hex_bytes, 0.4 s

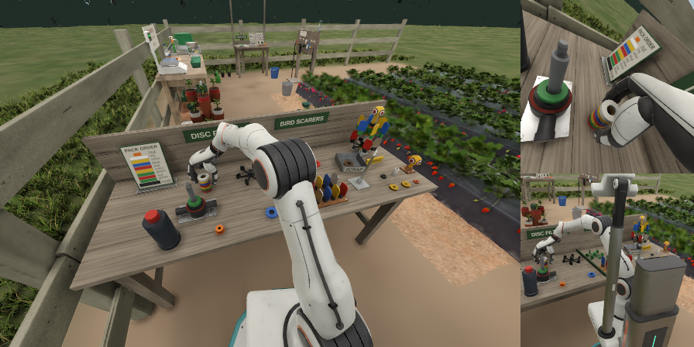R -270 604 607, -3 100 -3, -97 -2 22, 66, tips 21 22 177, 34 110 178, 9 110 178, -14 57 94, -31 56 84. Base. Camera 670, 0 68 74, 100 0 0

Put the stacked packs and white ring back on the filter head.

7ED7F59F8800800800836800800800800800800800800800800800800800800800800800800
